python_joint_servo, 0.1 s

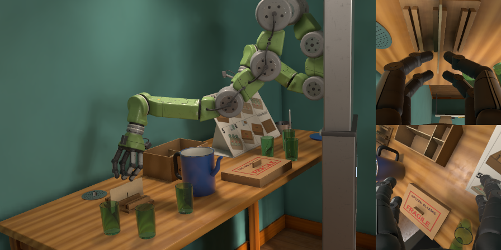R joints 13 -37 25 136 164 131 -144, 338 -127 234, 35 43 -83, 19 -90 -39, 126, tips 18 -74 147, 18 74 147, -18 74 147, -18 -74 147. L joints 14 10 24 63 10 -100 -4, 567 408 103, 15 40 -91, -94 35 0, 15, tips 18 15 146, 18 -16 146, -18 -16 146, -18 15 146. Torso joints 827. Base. Camera -213 1800 640, 35 -91 -23, -94 -34 -7
right.servo_j([0.232, -0.652, 0.428, 2.367, 2.857, 2.286, -2.522])
right.gripper.move(0.126)
right.move_thumb(0.018, -0.074, 0.147)
right.move_index(0.018, 0.074, 0.147)
right.move_middle(-0.018, 0.074, 0.147)
right.move_ring(-0.018, -0.074, 0.147)
left.servo_j([0.241, 0.180, 0.417, 1.098, 0.171, -1.737, -0.068])
left.gripper.move(0.015)
left.move_thumb(0.018, 0.015, 0.146)
left.move_index(0.018, -0.016, 0.146)
left.move_middle(-0.018, -0.016, 0.146)
left.move_ring(-0.018, 0.015, 0.146)
torso.move(0.827)
base.move(0.000, 0.000, 0.000)

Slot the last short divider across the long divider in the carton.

left.servo_j([0.240, 0.197, 0.368, 1.055, 0.125, -1.642, -0.080])
left.gripper.move(0.014)
left.move_index(0.018, -0.014, 0.146)
left.move_middle(-0.018, -0.013, 0.146)
left.move_ring(-0.018, 0.013, 0.146)
